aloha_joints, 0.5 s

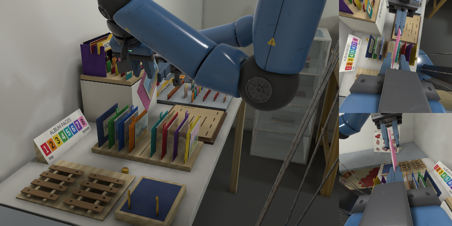R joints -2 24 49 78 -101 -111, 490 12 213, -28 95 -14, 96 28 2, 4. L joints 3 0 116 36 -102 -65, 460 109 258, 19 -56 -80, -96 -28 -3, 25. Torso joints 830. Base. Camera -43 731 509, 51 -75 -42, -82 -57 0
[0.057, -0.002, 2.028, 0.628, -1.784, -1.135, 0.26, -0.034, 0.414, 0.851, 1.353, -1.762, -1.936, 0.04, 0.830, 0.000, 0.000, 0.000]

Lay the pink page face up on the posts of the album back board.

[0.267, -0.067, 2.066, 0.549, -1.842, -1.074, 0.26, -0.056, 0.312, 0.982, 1.406, -1.719, -1.775, 0.00, 0.830, 0.000, 0.000, 0.000]
